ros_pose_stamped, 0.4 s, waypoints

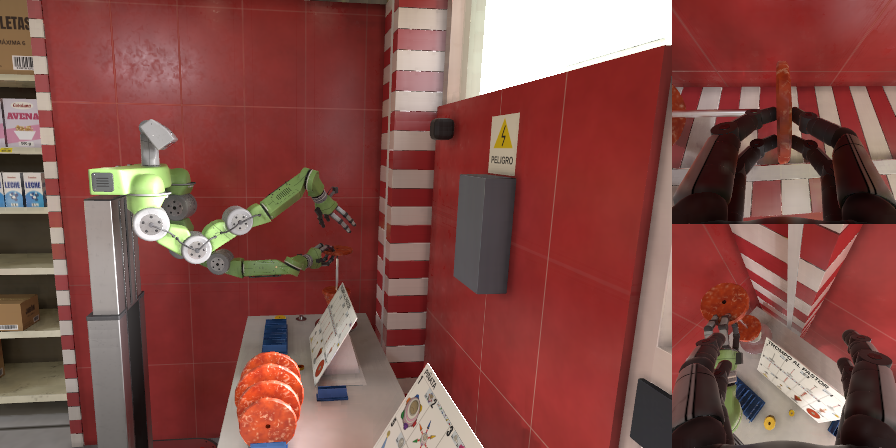R 741 79 554, 50 41 -76, 63 -78 0, 126, tips 18 -74 147, 18 74 147, -18 74 147, -18 -74 147. L 730 301 380, 70 71 6, -3 -6 100, 8, tips 19 11 146, 18 -13 146, -18 -12 146, -18 12 146. Base. Camera 538 -1669 864, 11 98 -17, 99 -11 1
right_pose: {position: {x: 0.7406, y: 0.0793, z: 0.5536}, orientation: {x: -0.885, y: -0.314, z: -0.323, w: 0.116}}
right_gripper: {position: 0.1261}
right_thumb: {thumb_x: 0.0184, thumb_y: -0.0739, thumb_z: 0.1467}
right_index: {index_x: 0.0184, index_y: 0.0737, index_z: 0.1467}
right_middle: {middle_x: -0.0184, middle_y: 0.0737, middle_z: 0.1467}
right_ring: {ring_x: -0.0184, ring_y: -0.0737, ring_z: 0.1467}
left_pose: {position: {x: 0.7302, y: 0.3007, z: 0.3802}, orientation: {x: 0.268, y: 0.632, z: 0.675, w: 0.271}}
left_gripper: {position: 0.0079}
left_thumb: {thumb_x: 0.0189, thumb_y: 0.0111, thumb_z: 0.1457}
left_index: {index_x: 0.0184, index_y: -0.0127, index_z: 0.1457}
left_middle: {middle_x: -0.0184, middle_y: -0.0118, middle_z: 0.1457}
left_ring: {ring_x: -0.0184, ring_y: 0.0121, ring_z: 0.1456}
base: {forward: 0.0000, left: 0.0000, turn_left: 0.000}

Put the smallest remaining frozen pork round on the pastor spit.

right_pose: {position: {x: 0.7401, y: 0.0794, z: 0.5539}, orientation: {x: -0.885, y: -0.314, z: -0.323, w: 0.116}}
right_thumb: {thumb_x: 0.0184, thumb_y: -0.0738, thumb_z: 0.1467}
right_index: {index_x: 0.0184, index_y: 0.0736, index_z: 0.1467}
right_middle: {middle_x: -0.0184, middle_y: 0.0736, middle_z: 0.1467}
right_ring: {ring_x: -0.0184, ring_y: -0.0736, ring_z: 0.1467}
left_pose: {position: {x: 0.7299, y: 0.3007, z: 0.3646}, orientation: {x: 0.268, y: 0.630, z: 0.677, w: 0.272}}
left_gripper: {position: 0.0000}
left_thumb: {thumb_x: 0.0187, thumb_y: -0.0197, thumb_z: 0.1257}
left_index: {index_x: 0.0184, index_y: 0.0309, index_z: 0.1138}
left_middle: {middle_x: -0.0184, middle_y: 0.0314, middle_z: 0.1137}
left_ring: {ring_x: -0.0184, ring_y: -0.0303, ring_z: 0.1146}
base: {forward: 0.0001, left: 0.0001, turn_left: 0.000}
